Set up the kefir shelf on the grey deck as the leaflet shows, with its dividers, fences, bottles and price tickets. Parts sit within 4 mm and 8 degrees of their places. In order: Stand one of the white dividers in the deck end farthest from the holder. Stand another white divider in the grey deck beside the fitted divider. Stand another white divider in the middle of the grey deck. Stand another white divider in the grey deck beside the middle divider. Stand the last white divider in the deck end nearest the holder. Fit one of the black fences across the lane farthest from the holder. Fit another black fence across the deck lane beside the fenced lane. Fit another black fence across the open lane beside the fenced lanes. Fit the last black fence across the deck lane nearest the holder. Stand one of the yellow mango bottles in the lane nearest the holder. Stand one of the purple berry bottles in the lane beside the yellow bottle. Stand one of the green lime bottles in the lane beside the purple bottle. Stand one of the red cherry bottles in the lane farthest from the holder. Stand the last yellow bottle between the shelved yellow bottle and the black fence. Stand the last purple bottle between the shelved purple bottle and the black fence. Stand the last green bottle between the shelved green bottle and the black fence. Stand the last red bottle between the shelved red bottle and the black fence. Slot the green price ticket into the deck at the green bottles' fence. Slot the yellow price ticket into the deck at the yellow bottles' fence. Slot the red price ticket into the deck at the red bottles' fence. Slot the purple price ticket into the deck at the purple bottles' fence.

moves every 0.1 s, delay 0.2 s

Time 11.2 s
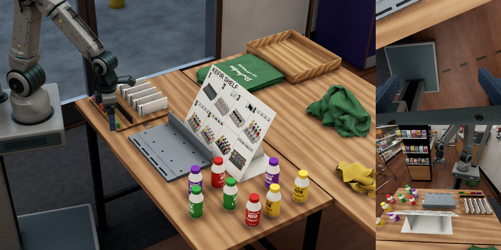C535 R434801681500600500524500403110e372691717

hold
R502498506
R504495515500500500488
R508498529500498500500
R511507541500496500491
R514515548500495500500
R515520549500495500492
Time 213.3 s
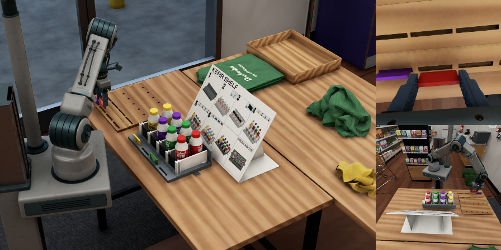C535 R413847786500600500551500414055e428733720

R533492451
R533498450
R533500449
R533501449
R533501450e516484469
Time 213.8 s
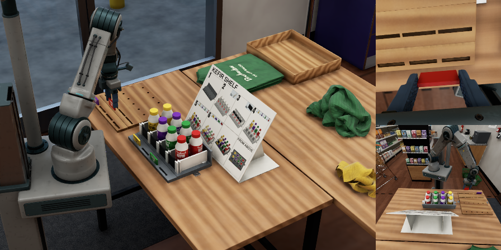C535 R428837764500600500551500414055e435716703

R533501450e516486469
R533500450
R533500450
R533501449
R533501449
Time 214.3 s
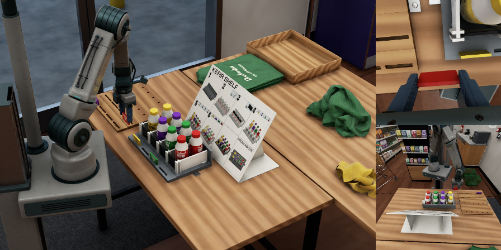C535 R444838738500600500551500414055e442708687

R533500450
R533500450
R533501450
R533501450
R533502450
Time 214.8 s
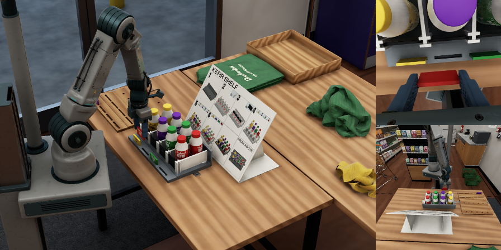C535 R461838712500600500551500414055e448703671

R532506451
R529517455
R525527462
R517531475
R509527487
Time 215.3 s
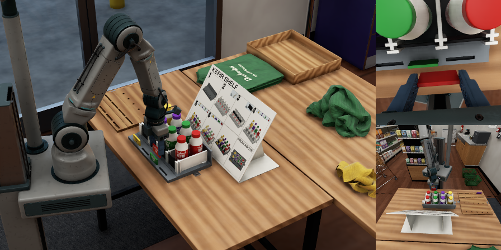C535 R476842687500600500551500414055e455703657

R502516496
R500506500
hold
hold
R500501500
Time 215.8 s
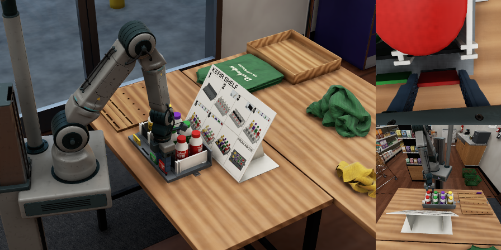C535 R481852679500600500551499414055e464710660

R500503500
R500505500
R500506500
R500507500
R500508500
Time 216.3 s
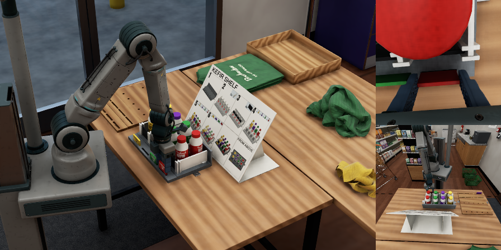C535 R481854680500600500551499414055e465711661

hold
hold
hold
R500500500500500500510
R500500500500500500505
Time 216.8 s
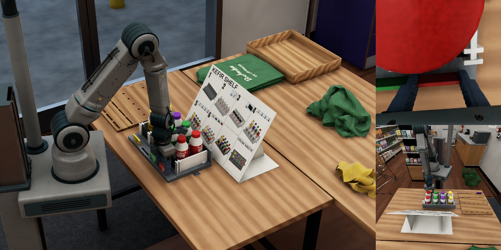C535 R481856680500600500551499414055e466713664

hold
hold
hold
hold
hold
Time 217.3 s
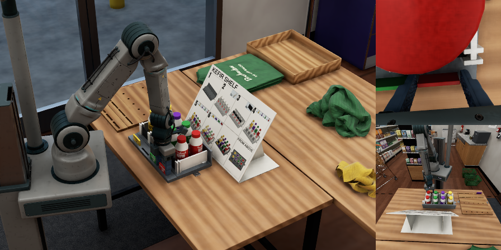C535 R481856680500600500551499414060e466713664

hold
R499487501
R497473504e486482476
R490464514
R482467526
R475479540
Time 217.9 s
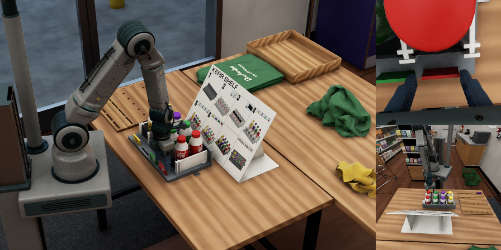C535 R480849681500600500551499414060e463709660

R470493547
R468501550
R468503550
R467503549
R468503549
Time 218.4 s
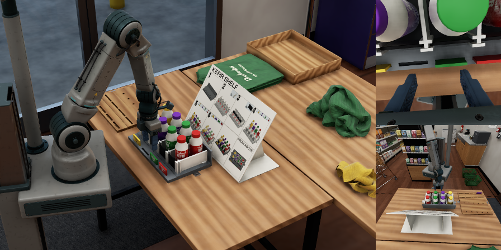C535 R467842703501600499551499414060e453704667

R468503549
R468502550
R467502549e489512530
R467502550
R468503549
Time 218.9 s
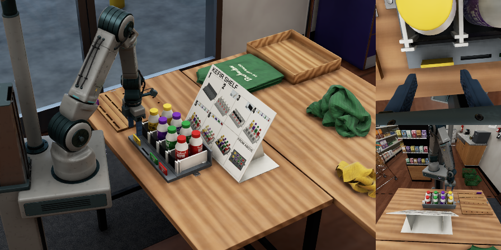C535 R451844728500600499551499414060e446708685

R468503550
R468503549
R468502550
R468502550
R468502550
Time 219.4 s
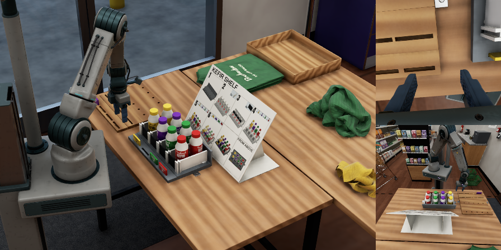C535 R434845754500600499551499414060e439715700

R468503549
R468503549
R468503549e484529527
R468502550e483531526
R468503549e480534526
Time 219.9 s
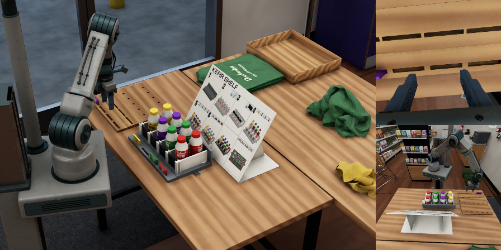C535 R418846779500600499551499414060e430727715

R469505547e478536525
R476510536
R485513524
R494509511
R498503504
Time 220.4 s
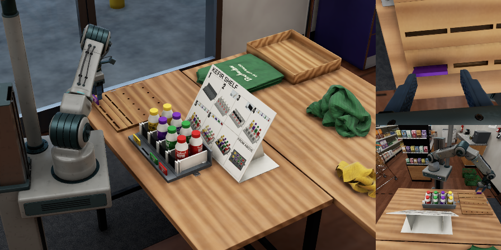C535 R404849801500600499551499414060e421744728

hold
hold
hold
hold
hold
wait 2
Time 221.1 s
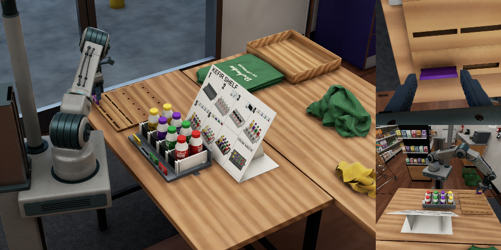C535 R403851803500600500551500414060e419748730

R501501499
R501504499
R500508499
R500511500
R500510500
R500508500
hold
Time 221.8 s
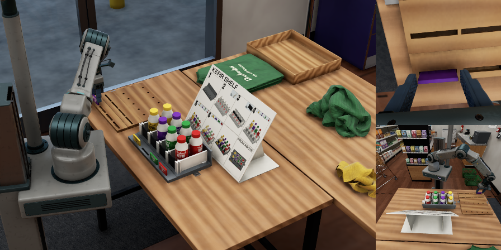C535 R403854803500600500551500414060e419749730

hold
hold
R500500500500500500490
hold
hold
hold
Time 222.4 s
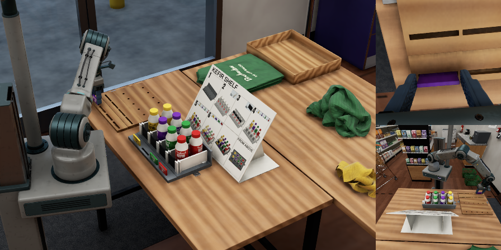C535 R403856803500600500551500414056e419751731

hold
R500500499500500500494
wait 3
R501488499
R503474496
R509462487
R516461476
R523470465
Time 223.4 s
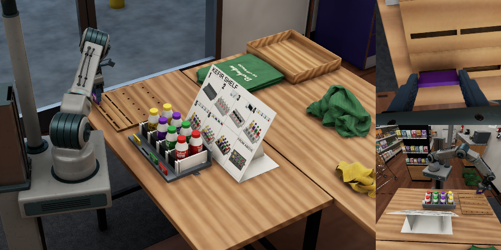C535 R404851803500600500551500414055e419747729

R528482457
R531493454
R532498453e522473472
R532500452
R531501452
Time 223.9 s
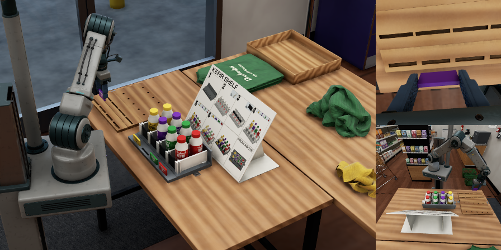C535 R415839785500600501551500414055e427727716

R531500453
R531501453
R532500453
R531500453
R531500453
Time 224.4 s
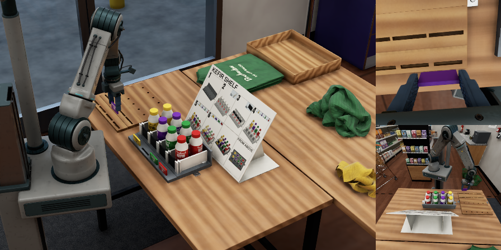C535 R431839761500600500551500414055e436716702

R531501453
R532501453
R532501453
R531502453
R530506454e517495475
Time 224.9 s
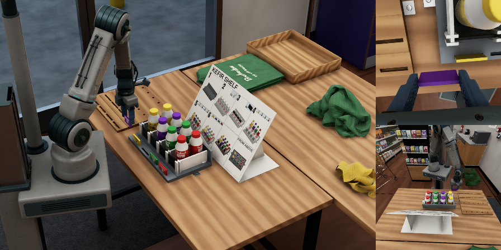C535 R446840737500600500551500414055e442708688

R528515457
R525524463
R516527476
R508525488
R502515496
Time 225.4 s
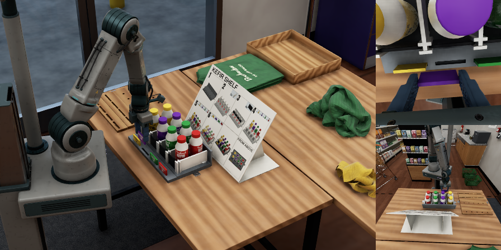C535 R461845714500600500551500414055e451707678

hold
R500500500
hold
hold
hold
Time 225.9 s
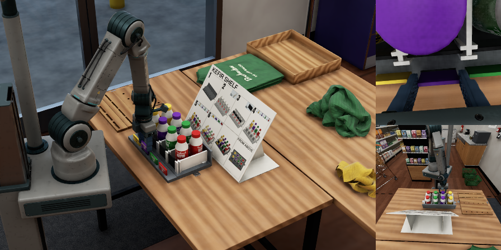C535 R463852711500600500551500414055e454711682

hold
hold
R500503500
R500506500
R500508500
R500507500
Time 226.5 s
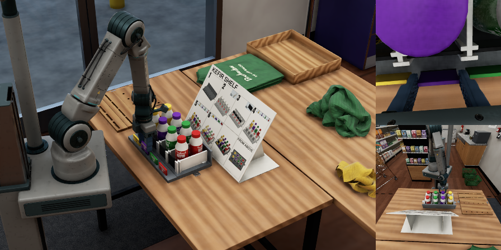C535 R463853711500600500551500414055e454712682

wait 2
R500500499
hold
R500500500500500500510
R500500500500500500505
hold
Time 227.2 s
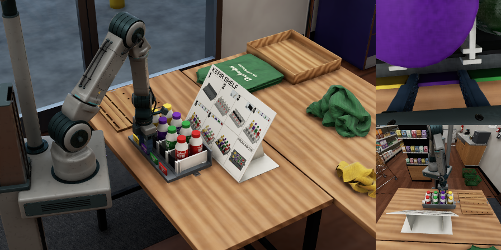C535 R463855711500600500551500414055e454713685

hold
hold
hold
R500489500
R500478500500500500504
R500464500
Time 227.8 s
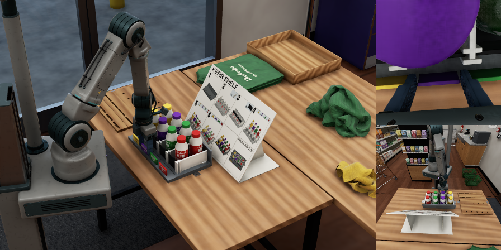C535 R463855711500600500551500414060e454713685

R500456500500500500506
R501451500
R500450500500500500507
R500451500
R500454500500500500503
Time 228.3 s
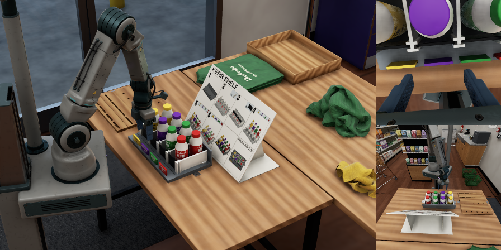C535 R463835711501600500551499414077e448703670

R501463500
R501474501
R501487501
R500495500
hold
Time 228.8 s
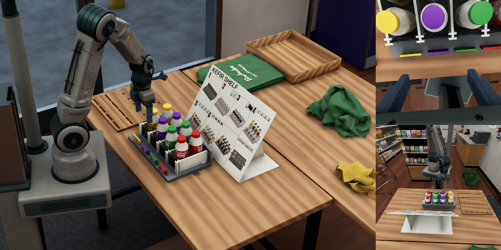C535 R463816711501600500551500414080e435694658

hold
hold
hold
hold
hold
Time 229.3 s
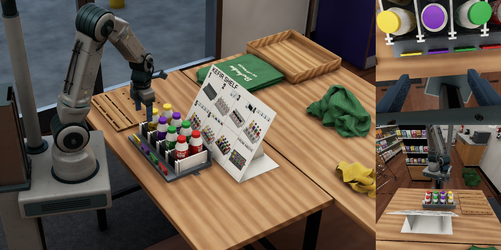C535 R463815711501600500551500414080e434693657

hold
hold
hold
hold
hold
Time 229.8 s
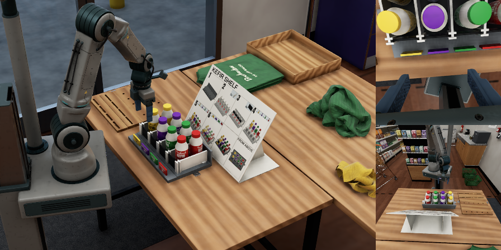C535 R463815711501600500551500414080e434693657

done
